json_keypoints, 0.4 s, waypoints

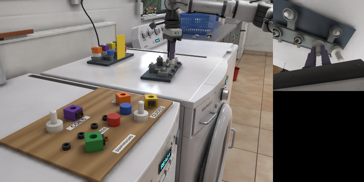R 700 -309 72, -1 0 -100, 65 -76 0, 15. Base. Camera 342 712 317, 43 -83 -36, -89 -46 0
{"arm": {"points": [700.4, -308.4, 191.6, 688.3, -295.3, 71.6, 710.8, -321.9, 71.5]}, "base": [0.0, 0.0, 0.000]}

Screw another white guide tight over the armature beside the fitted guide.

{"arm": {"points": [699.9, -308.0, 191.7, 700.2, -295.0, 71.6, 697.3, -321.7, 71.7]}, "base": [-0.1, 0.0, 0.000]}
